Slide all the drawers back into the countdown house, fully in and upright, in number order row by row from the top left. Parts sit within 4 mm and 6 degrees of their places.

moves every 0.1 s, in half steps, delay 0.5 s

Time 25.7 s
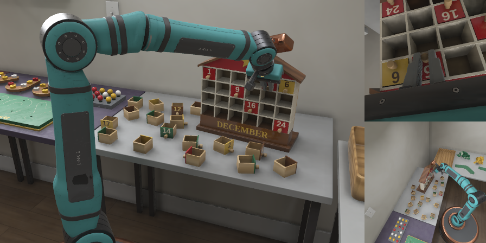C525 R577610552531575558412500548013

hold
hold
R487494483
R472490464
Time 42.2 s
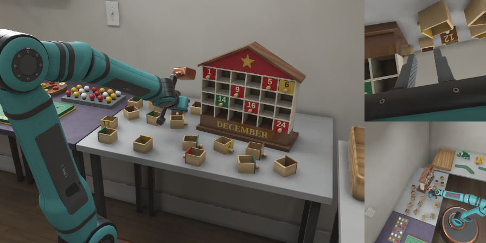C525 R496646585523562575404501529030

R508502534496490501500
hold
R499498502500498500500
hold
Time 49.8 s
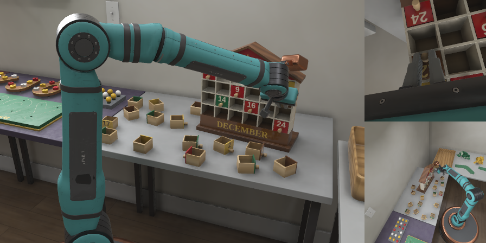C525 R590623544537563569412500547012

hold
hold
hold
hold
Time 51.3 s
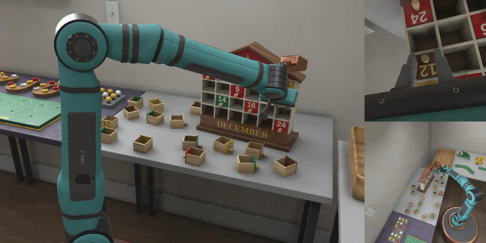C525 R587622541536562570411500546029

R409538509493422502500
R412538512492422499500
R413538516492422499500
R415538517492422498500
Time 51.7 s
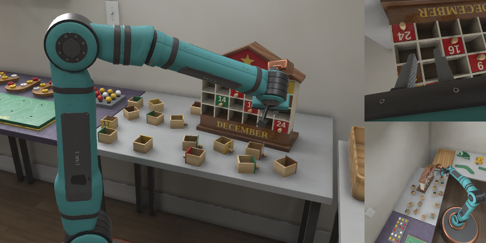C525 R574625536515564575402501518030

R415540517492422498500
R415540515493422496500
R411542516495422496500
R412542514495424496500
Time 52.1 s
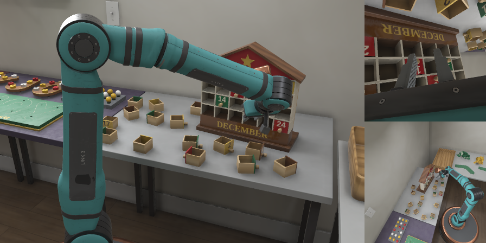C525 R556634538476568569406501466030

R414540512495426496500
R421536510496430494500
R438528510497444497500
R456518507499460497500
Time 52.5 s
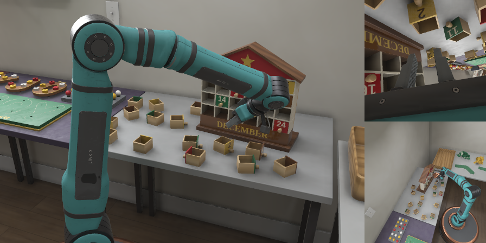C525 R541641541449572547433501426030

R476508503500478500500
R487502500
hold
hold
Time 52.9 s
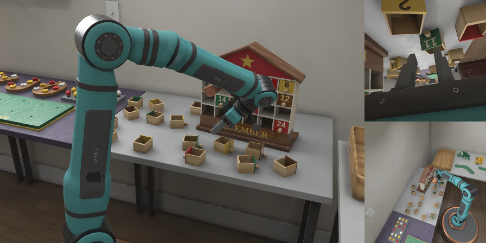C525 R528648543437575522467500406030

hold
R491516501
R486536504
R482552505500498500500
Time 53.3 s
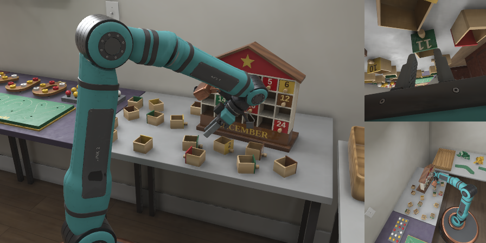C525 R522651544435575510485500401029

R482554505
R482548503
R485538501
R489526501
R492516499
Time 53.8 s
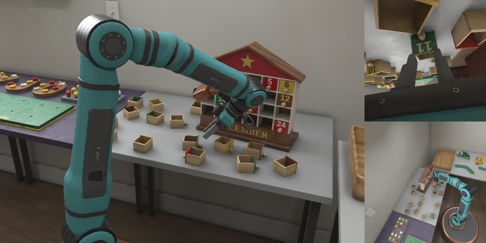C525 R521655544435575510485500401029

R496506501
hold
hold
R498498499501500498480
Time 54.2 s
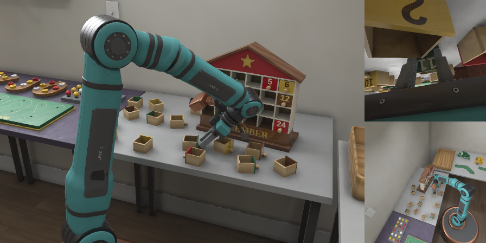C525 R519663545435575509486500401029

hold
hold
hold
hold
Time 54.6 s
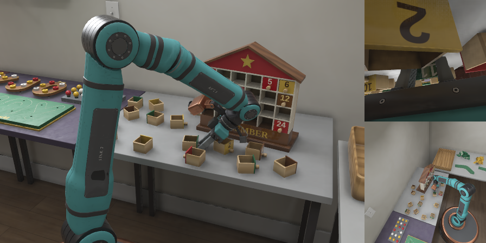C525 R518665545435575509486500401029

R498498499500500500497
R498498499500500500497
R498498499500500500505
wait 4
R501476498500502500500
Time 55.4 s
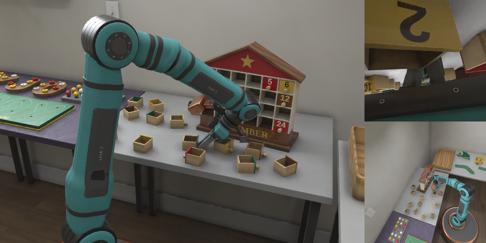C525 R518665545435575509486500401012

R503452497498506499500
R504422493499526497500
R503408490499546497500
R508408488501562498500
R517420487501570498500
R536436486500574500500
R555448484500574500500
R572456485502574501500
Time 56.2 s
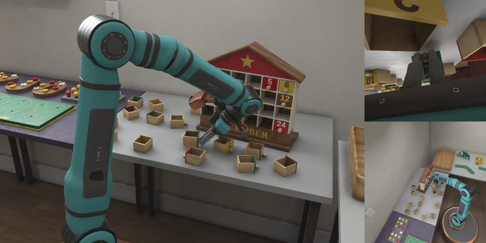C525 R519656544436576515477499403012

R579460483503574499500
R579460483503574499500
R577460483503574499500
R577460483503574499500
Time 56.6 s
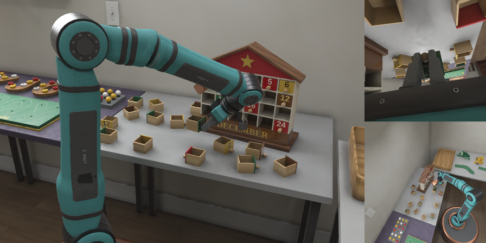C525 R522644542447576537442499418012

R579462483503574499500
R579460483503574497500
R579462483503574497500
R576464484503572497500
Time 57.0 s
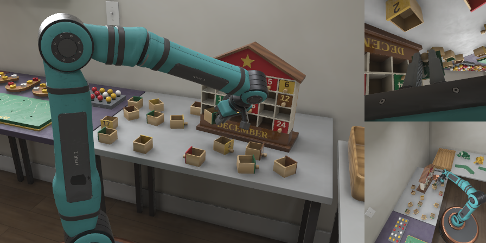C525 R538635539472575560409499459012

R572466485503568497500
R558472489503554497500
R542480493501538496500
R522488497501520496500
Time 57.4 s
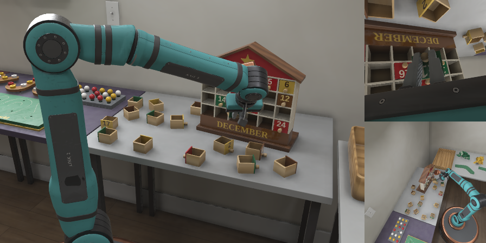C525 R551629536498574567400499498012

hold
hold
hold
R508498515
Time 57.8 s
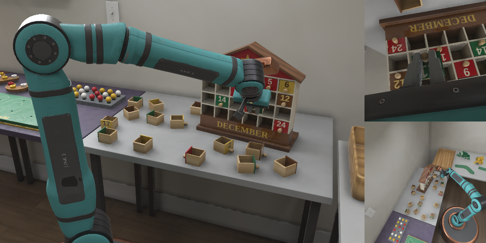C525 R565623533528573563409499542012

R516496528
R524498543
R525498546
R523498545508502494500
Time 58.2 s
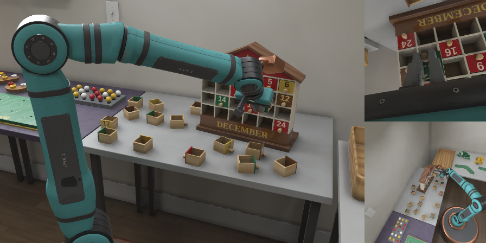C525 R567622533533572561412500548012

R522496543518500491500
R519496540523500486500
R518496537525500487500
R515496532521500488500
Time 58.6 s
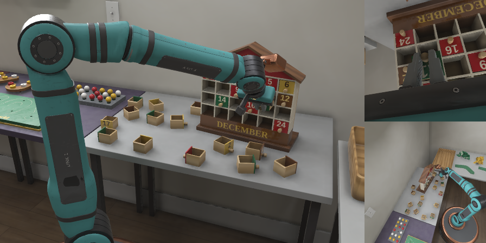C525 R570622538533573561412500547012

R511496525516500490500
R508498520511500493500
R505496512509500497500
R502498507507500498500
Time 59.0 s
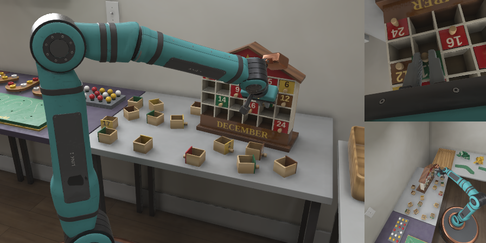C525 R575622547536564567412500547013

R501496504505500497517
hold
hold
hold
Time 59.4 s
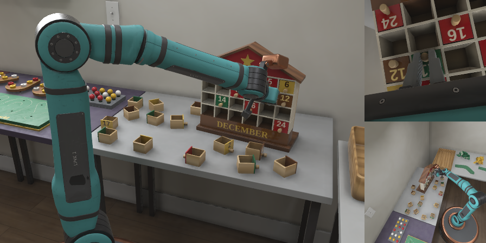C525 R577622551540555573412500548013

hold
hold
R484494478
R469492459497504501500
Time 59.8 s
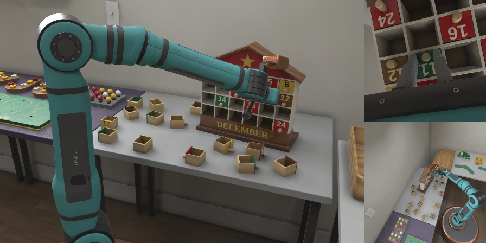C525 R578622552540553575412500548030

R441496441492516504500
R418504440487530508500
R411512449484538512500
R417516463483538513500
R426522470484538512500
R427524472486536510500
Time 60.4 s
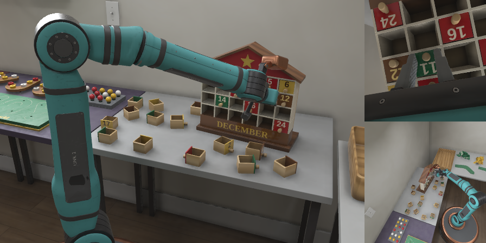C525 R575622548541554574413500549030

R427524472490536512500
R429524473492536512500
R428528475493536510500
R428528477493538510500
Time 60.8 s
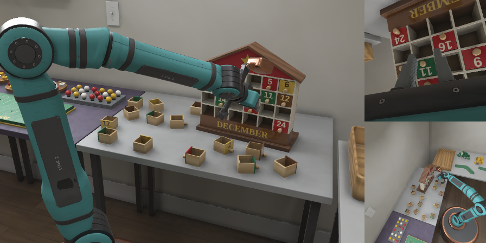C525 R560624539552563558426499567030

R425530478494542511500
R423530478494546511500
R420532481495550509500
R416534481498554508500
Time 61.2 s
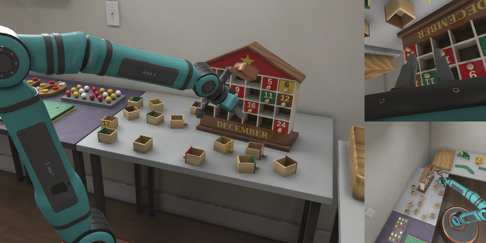C525 R547629535558570541443499582030

R410540486498560506500
R404544486501566504500
R401548487499570504500
R402548490499572502500
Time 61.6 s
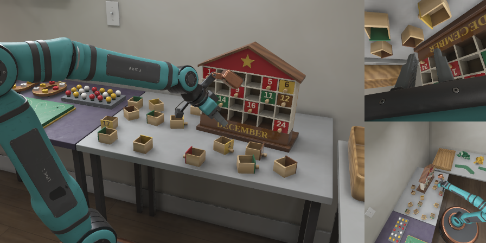C525 R535634531561575525463500593030

R416542492499562502500
R435532494499548502500
R459520495499530504500
R478510497
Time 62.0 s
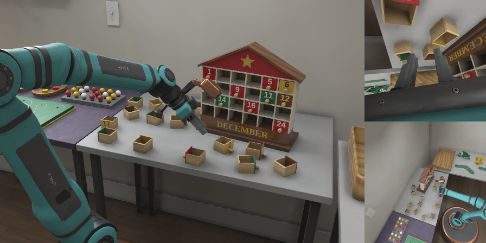C525 R518642529564577501498500600030

hold
hold
hold
hold
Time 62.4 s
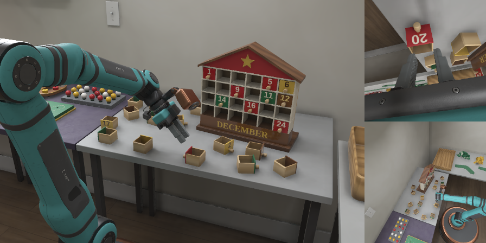C525 R502650527559577476539499592030

hold
R501500498
R503500499
hold
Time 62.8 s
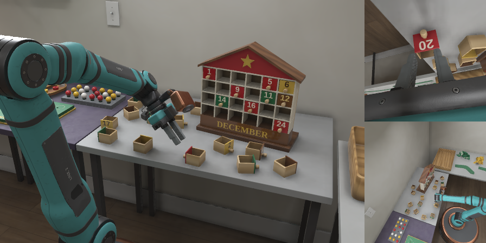C525 R500650527557578473542500591030

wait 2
R503518497
R508538494
R514552494
R514554494
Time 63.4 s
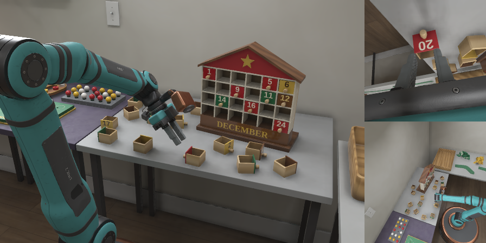C525 R501651527557578473542500591030

R513548492
R511540493
R506526496
R503516497
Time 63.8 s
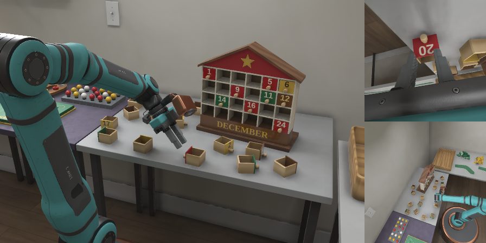C525 R502656527557578473542500591030

hold
hold
hold
R499498497500502500480
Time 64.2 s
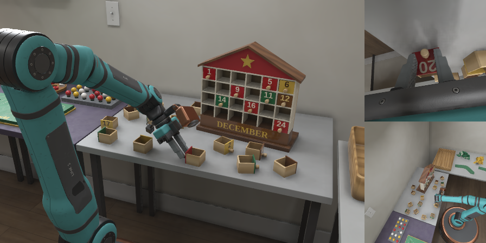C525 R505665526557578473542500591030

hold
hold
hold
hold
R500498500500500500497
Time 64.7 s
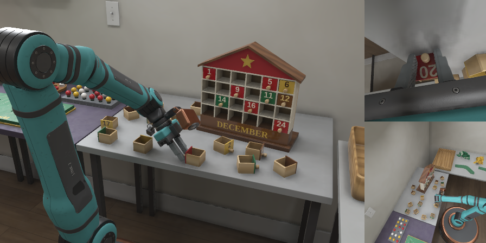C525 R505665526557578473542500591029

R500498500500500500497
R500498500500500500505
hold
hold
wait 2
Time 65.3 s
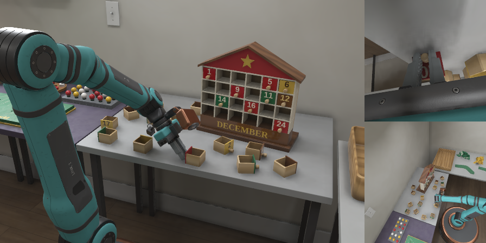C525 R505665526557578473543500590013

R496476501501498498500
R497456503500492500500
R504442508502476501500
R515444511501460503500
R528454517501442503500
R536464520502432501500
R539472523502426501500
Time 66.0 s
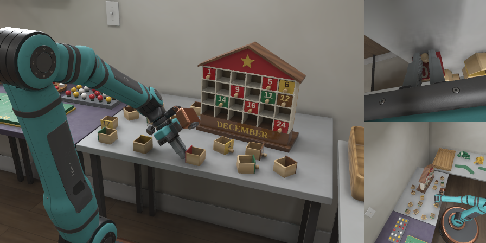C525 R505664526557578473542500591012

R539476523503426499500
R536478526503428497500
R536482526504434495500
R531484527504440493500
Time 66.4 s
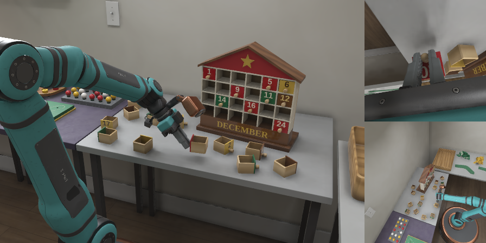C525 R508655528560579489516501599012

R531488529504446493500
R528490532505452491500
R524494535507456492500
R522494536507460492500
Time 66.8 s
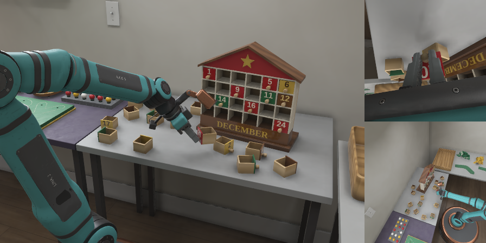C525 R516650534558579521466500594012

R522496536509462492500
R521498540509464492500
R519500540511466491500
R518502542511468491500
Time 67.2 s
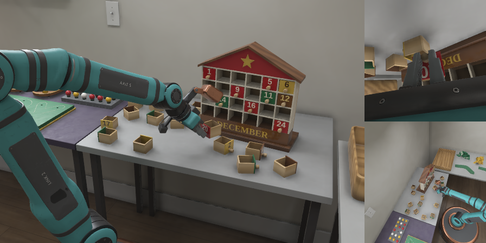C525 R521649540552576540438500579012

R517504539511470493500
R514504534508476494500
R509502526508482496500
R504500514505490497500
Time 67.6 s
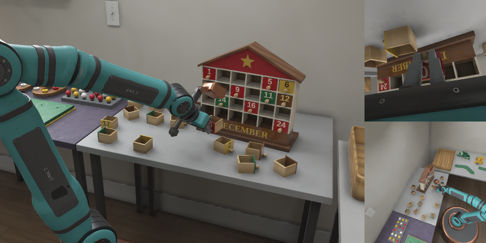C525 R525649547544571555422500563012

hold
hold
hold
hold
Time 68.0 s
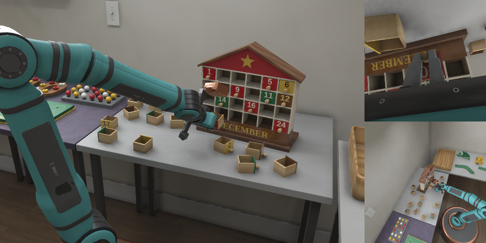C525 R528650553537566565413500550012

R506498514
R516498530
R525498548
R529496553503498499500
R526490550510498495500
R522484543518498491500
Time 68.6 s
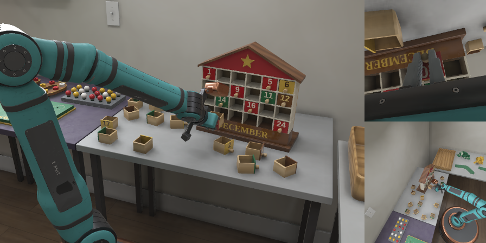C525 R528650554536565567412500548012

R516484535523500488500
R516488530523500486500
R514494528521500488500
R514494523518500491500
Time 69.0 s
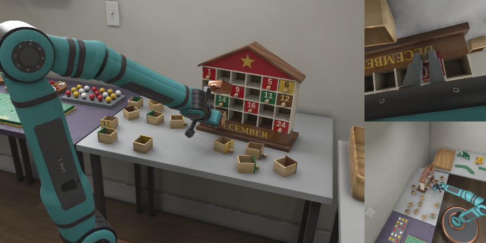C525 R532650561536565567412500548013

R509496518513500494500
R506496513510502495500
hold
R501498503503500499517
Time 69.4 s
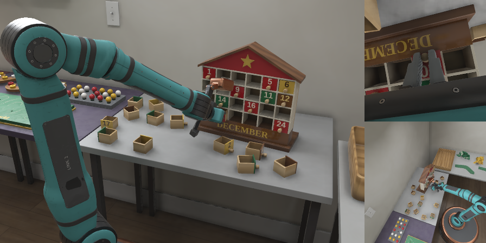C525 R536648569540554574412500547013

hold
R500498500
hold
hold
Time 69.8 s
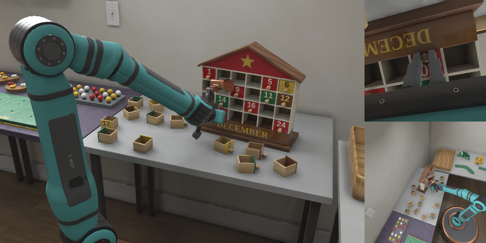C525 R538648573542546578412500547013

hold
R485494481
R472490462497500501500
R454482452492500504500
R448478458487502506500
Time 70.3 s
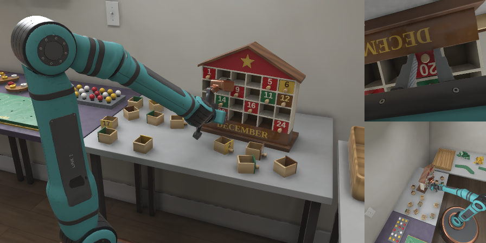C525 R539648573542545579412500547030

R447478475482502509500
R451480489482502509500
R454482498482502509500
R458484501482504509500
R455486502482506509500
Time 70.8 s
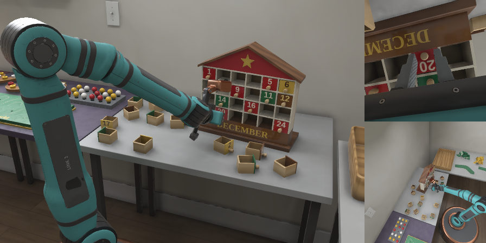C525 R533646567542547578412500547030

R455488504484508510500
R454492506487512508500
R455494511489514509500
R454496513489516507500
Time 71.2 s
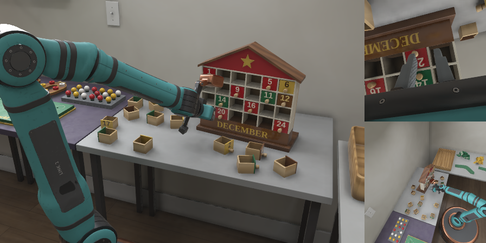C525 R524643565540558571413500549030

R453498514489520507500
R453500516492524506500
R453500521494526506500
R452502527494532506500
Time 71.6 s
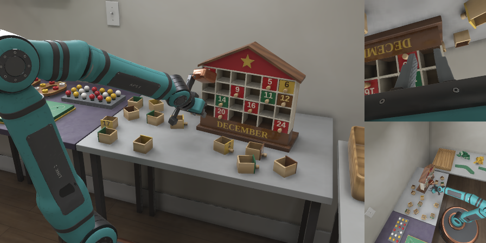C525 R517641566540566564415500553030

R448502532494538506500
R442502538494544506500
R435504546496552507500
R430506555498560506500
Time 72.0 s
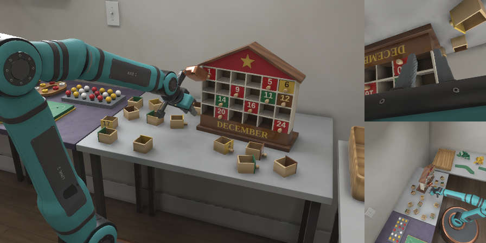C525 R508641569545572553423500564030

R426510562499568504500
R422512565499572504500
R420516567499574502500
R419518569500576500500
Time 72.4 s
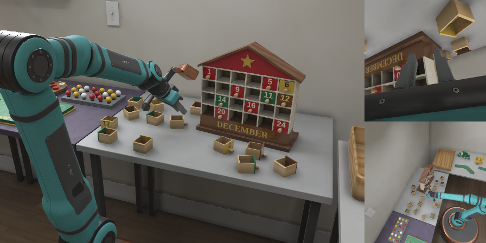C525 R499642575552575541438500578030

R419522569499576497500
R422522567498576499500
R425524564498572499500
R434522555498564499500
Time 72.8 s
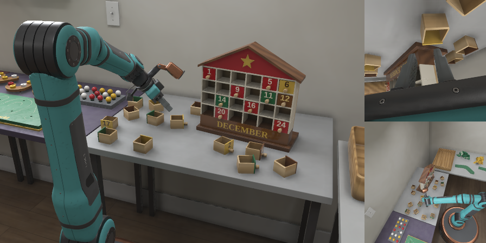C525 R486644586561577517474500596030

R449518542498550499500
R469512526498532499500
R486504510499516502500
R496500501
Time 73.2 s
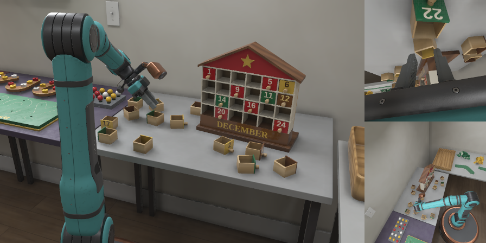C525 R472647599564576487520499598030

hold
hold
hold
hold
